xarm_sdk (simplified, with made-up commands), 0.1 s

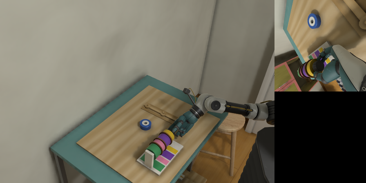R 469 -200 94, 48 88 0, 43 -23 -87, 35, tips 14 21 124, 24 71 125, 6 71 125, -10 40 62, -21 39 56. Base. Camera 501 689 1021, 11 -78 -62, -99 -15 2
arm.set_servo_cartesian([468.7, -200.1, 94.0, -90.1, -29.1, -28.7])
arm.set_gripper_position(312)
arm.move_thumb(14.3, 21.1, 124.3)
arm.move_index(23.8, 71.4, 125.3)
arm.move_middle(5.8, 71.3, 124.7)
arm.move_ring(-9.6, 39.9, 62.1)
arm.move_little(-21.4, 39.1, 56.4)
base.move(0.0, 0.0, 0.0)

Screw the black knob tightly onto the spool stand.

arm.set_servo_cartesian([468.3, -200.6, 93.4, -89.9, -52.8, -29.4])
arm.set_gripper_position(318)
arm.move_thumb(13.8, 21.1, 124.2)
arm.move_index(23.7, 71.7, 125.3)
arm.move_middle(5.8, 71.5, 124.7)
arm.move_ring(-9.6, 40.9, 64.3)
arm.move_little(-21.3, 39.3, 58.5)
base.move(-0.1, 0.0, 0.0)
